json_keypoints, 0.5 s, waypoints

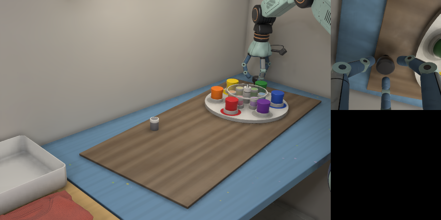R 506 -387 53, 1 0 -100, 25 97 0, 49, tips 0 -32 147, 28 16 147, -28 16 147. Base. Camera -228 1122 628, 57 -71 -41, -78 -63 1
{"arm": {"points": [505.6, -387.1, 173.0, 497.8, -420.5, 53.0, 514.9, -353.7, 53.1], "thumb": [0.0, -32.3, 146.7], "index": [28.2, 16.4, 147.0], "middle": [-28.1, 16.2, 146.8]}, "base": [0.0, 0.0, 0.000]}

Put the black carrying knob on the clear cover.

{"arm": {"points": [505.4, -387.0, 165.0, 501.0, -408.3, 45.0, 511.8, -366.0, 45.1], "thumb": [0.0, -20.2, 143.7], "index": [14.4, 8.6, 143.0], "middle": [-14.6, 8.7, 142.8]}}
